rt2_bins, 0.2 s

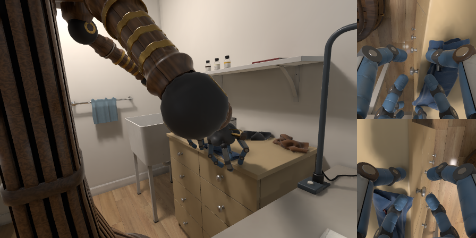R 530 -257 160, 25 -4 -97, -67 71 -21, 57, tips 0 -38 179, 38 0 178, 0 39 179, -39 0 178. L 540 -49 183, 4 -9 -99, 65 76 -4, 52, tips 0 36 179, 36 0 179, 0 -36 179, -36 0 179. Base. Camera 0 -781 494, 48 86 -18, 86 -50 -7

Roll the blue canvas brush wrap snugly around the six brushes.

0 128 128 128 128 128 128 180 128 128 128 128 128 128 128 128 128 128 128 128 129 129 128 127 130 127 187 128 128 128 128 128 128 128 128 128 128 128 128 128 128 128
